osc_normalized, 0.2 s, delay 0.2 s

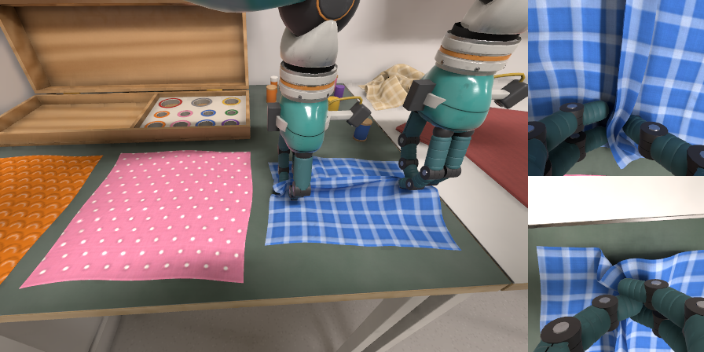R 436 -231 42, 0 -1 -100, -100 0 0, 0, tips 0 11 139, 12 10 142, -12 17 145. L 442 -63 16, 0 1 -100, -100 -1 0, 10, tips 0 14 144, 12 -14 145, -12 -12 145. Base. Head -3 42. Camera 191 -4 264, 74 -4 -67, -5 -100 0

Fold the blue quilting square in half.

[0.000, 0.000, 0.000, 0.000, 0.000, 0.000, 1.00, 0.000, 0.000, 0.000, 0.000, 0.000, 0.000, 0.000, 0.000, 0.000, -0.001, -0.002, 0.008, 0.000, 0.000, 0.000, 0.38, 0.000, 0.008, 0.001, 0.000, -0.006, 0.000, 0.000, -0.010, 0.000, 0.000, 0.000, 0.000, 0.000, 0.000]
